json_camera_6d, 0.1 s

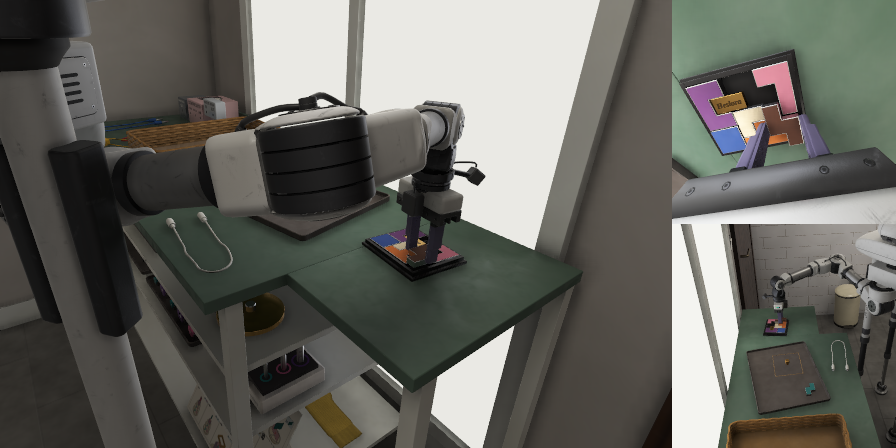R 152 45 766, -4 90 43, 51 39 -77, 43. Base. Camera 403, 3 -90 -43
{"arm": {"position": [0.152, 0.045, 0.766], "rotation": [0.860, -0.186, 0.475, 0.508, 0.386, -0.770], "gripper": 0.043}, "base": [0.000, 0.000, 0.000]}

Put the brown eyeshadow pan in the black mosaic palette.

{"arm": {"position": [0.152, 0.047, 0.767], "rotation": [0.860, -0.185, 0.475, 0.508, 0.386, -0.770], "gripper": 0.037}, "base": [0.000, 0.000, 0.000]}
